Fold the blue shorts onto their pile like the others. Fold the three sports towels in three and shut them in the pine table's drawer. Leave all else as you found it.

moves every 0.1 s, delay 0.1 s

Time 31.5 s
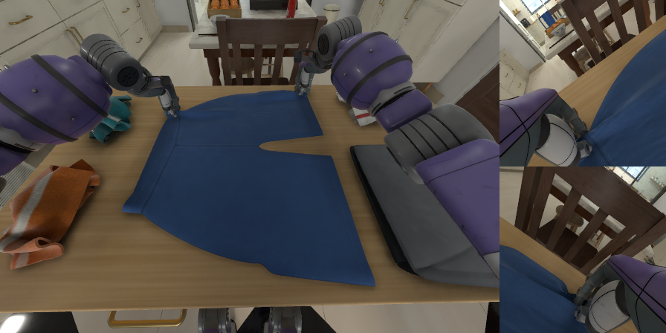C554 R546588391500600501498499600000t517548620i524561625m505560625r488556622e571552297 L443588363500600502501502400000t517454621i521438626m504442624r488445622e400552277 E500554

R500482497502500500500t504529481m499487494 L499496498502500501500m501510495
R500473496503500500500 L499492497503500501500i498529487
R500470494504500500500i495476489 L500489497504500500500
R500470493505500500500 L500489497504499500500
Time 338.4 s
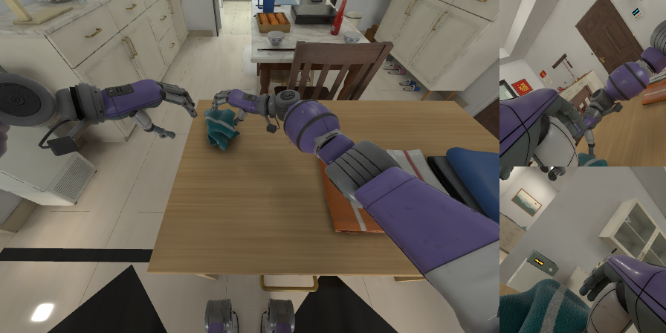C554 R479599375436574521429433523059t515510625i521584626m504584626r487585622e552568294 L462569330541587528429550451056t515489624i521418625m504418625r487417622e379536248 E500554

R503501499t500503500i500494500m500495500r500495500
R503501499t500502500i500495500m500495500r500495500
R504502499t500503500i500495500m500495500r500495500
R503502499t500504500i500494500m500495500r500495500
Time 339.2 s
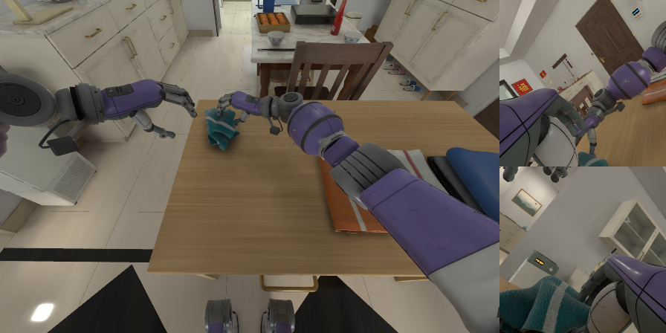C554 R481600374436574521429433523036t515520625i521571626m504571626r487571622e555568294 L462569330541587528429550451056t515489624i521418625m504418625r487417622e379536248 E500554

R503502499t500506500i500494500m500494500r500494500
R503501500t500506500i500494500m500494500r500494500
R503501499t500506500i500493500m500494500r500494500
R503501499t500506500m500494500r500494500
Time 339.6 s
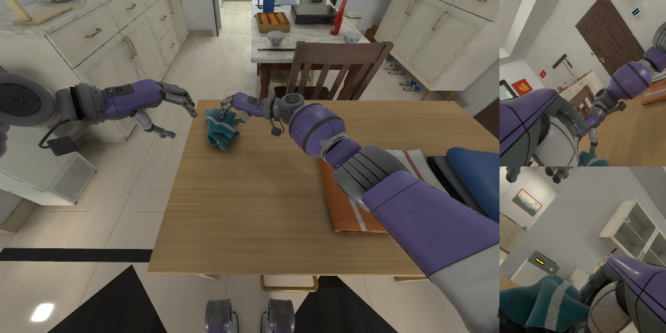C554 R483601374436574521429433523021t515527625i521564626m504564626r487564622e556569293 L462569330541587528429550451056t515489624i521418625m504418625r487417622e379536248 E500554

R503501499t500507499i500493499m500494499r500494500
R503500499t500507499m500495499r500495500
R502501499t500506500i500494500m500495500r500494499
R502501499t500504500i500495500m500496500r500494499
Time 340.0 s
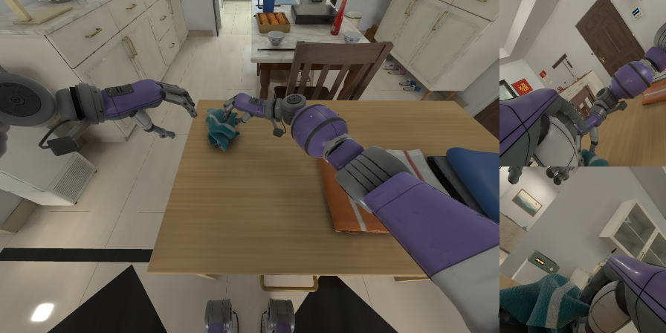C554 R484601373436574521429433523007t515535624i521557625m504557625r487557622e557570293 L462569330541587528429550451056t515489624i521418625m504418625r487417622e379536248 E500554

Rt500505500i500495500m500496500r500494500
Rt500506500i500493499m500495500r500495500
Rt500507500i500493499m500495500r500495500
Rt500504499i500492498m500494500r500496500
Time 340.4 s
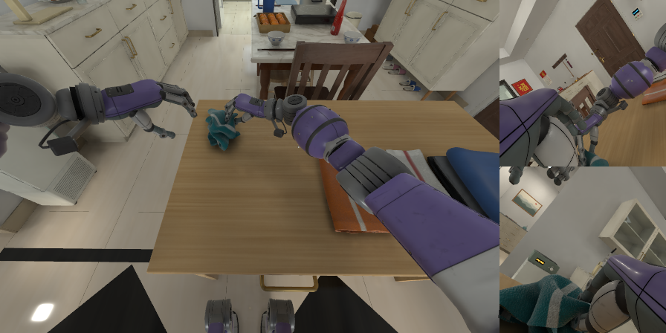C554 R484601373436574521429433523003t515536626i521554627m504553626r487550622e558570293 L462569330541587528429550451056t515489624i521418625m504418625r487417622e379536248 E500554

Rt500507498i500495499m500497499
Rt502524491i499486495m500493496
Rt504541481i497478490m501489493
Rt507551471i496471485m501486491
Ri495472485
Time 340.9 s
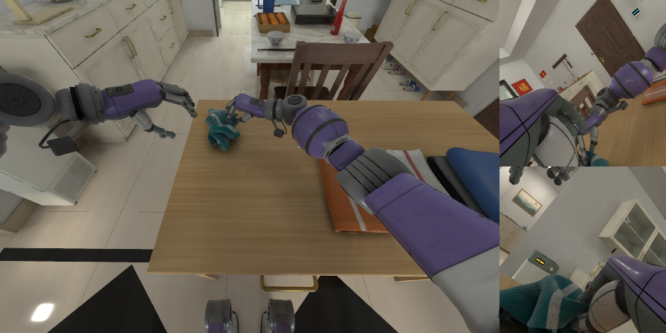C554 R484601373436574521429433523001t515536626i523552626m504552626r487547622e558570293 L462569330541587528429550451056t515489624i521418625m504418625r487417622e379536248 E500554

hold
hold
R501499500
R502491499500501499500
R503480498499502499500
